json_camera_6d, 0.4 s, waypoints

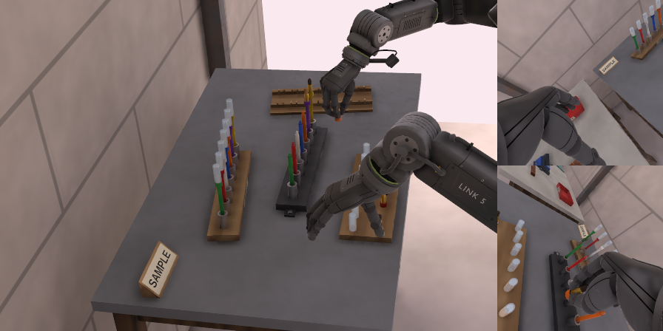R 202 -121 1874, -1 83 56, -81 33 -49, 4, tips 13 29 104, 20 44 105, 6 47 106, -8 36 48, -18 35 44. L 152 98 1283, 9 82 56, 97 5 -23, 81, tips 13 10 103, 18 -89 104, 3 -90 105, -11 -90 102, -24 -88 86. Base. Camera 1929, -9 -82 -56
{"right": {"position": [0.202, -0.121, 1.874], "rotation": [0.592, 0.458, -0.663, -0.806, 0.330, -0.492], "gripper": 0.004, "thumb": [0.013, 0.029, 0.104], "index": [0.020, 0.044, 0.105], "middle": [0.006, 0.047, 0.106], "ring": [-0.008, 0.036, 0.048], "little": [-0.018, 0.035, 0.044]}, "left": {"position": [0.152, 0.098, 1.283], "rotation": [0.222, -0.565, 0.795, 0.971, 0.052, -0.234], "gripper": 0.081, "thumb": [0.013, 0.010, 0.103], "index": [0.018, -0.089, 0.104], "middle": [0.003, -0.090, 0.105], "ring": [-0.011, -0.090, 0.102], "little": [-0.024, -0.088, 0.086]}, "base": [0.000, 0.000, 0.000]}

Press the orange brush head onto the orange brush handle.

{"right": {"position": [0.130, -0.158, 1.914], "rotation": [0.587, 0.493, -0.642, -0.807, 0.302, -0.507], "gripper": 0.000, "thumb": [0.014, 0.037, 0.102], "index": [0.019, 0.040, 0.104], "middle": [0.005, 0.041, 0.103], "ring": [-0.008, 0.036, 0.047], "little": [-0.018, 0.035, 0.044]}, "left": {"position": [0.152, 0.098, 1.283], "rotation": [0.222, -0.565, 0.795, 0.971, 0.053, -0.234], "gripper": 0.081, "thumb": [0.013, 0.010, 0.103], "index": [0.018, -0.089, 0.104], "middle": [0.003, -0.090, 0.105], "ring": [-0.011, -0.090, 0.102], "little": [-0.024, -0.088, 0.086]}, "base": [0.000, 0.000, 0.000]}
